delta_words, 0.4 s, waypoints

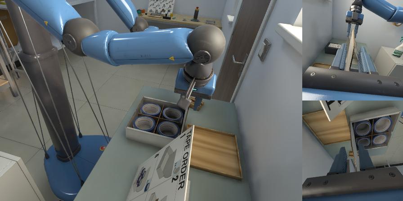R 138 323 439, 10 93 36, -96 0 26, 30. L 208 278 689, -26 0 -96, -96 0 26, 30. Base. Camera 607, 4 59 81, 100 -7 0

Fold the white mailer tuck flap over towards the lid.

R away 1 L right 1 near 1 tipaway 0 close 30 B500500500
